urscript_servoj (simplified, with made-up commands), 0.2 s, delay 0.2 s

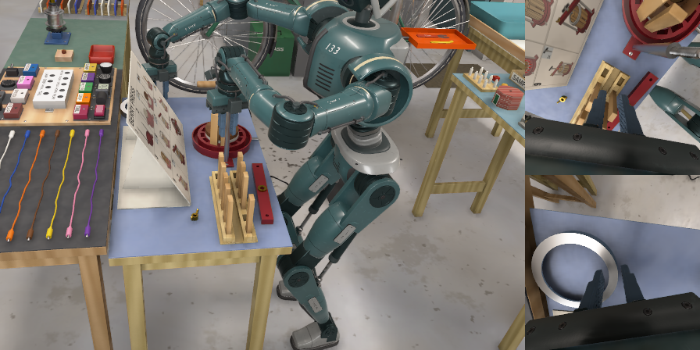R joints 93 42 -114 66 -79 71 -88, 564 -340 44, 0 0 -100, -95 -32 0, 28. L joints 93 35 -87 113 94 -94 4, 397 101 170, 0 0 -100, -96 -28 0, 21. Torso joints 388. Base. Camera 598 1235 872, -22 -78 -59, -98 20 9
right: servoj([1.6236, 0.7390, -1.9932, 1.1515, -1.3724, 1.2389, -1.5275])
right: rq_move(190)
left: servoj([1.6239, 0.6071, -1.5163, 1.9681, 1.6404, -1.6346, 0.0764])
left: rq_move(207)
set_torso([0.388])
set_base([0.000, 0.000, 0.0000])

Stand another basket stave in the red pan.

left: servoj([1.5877, 0.7825, -1.5128, 2.1243, 1.6132, -1.6256, -0.2008])
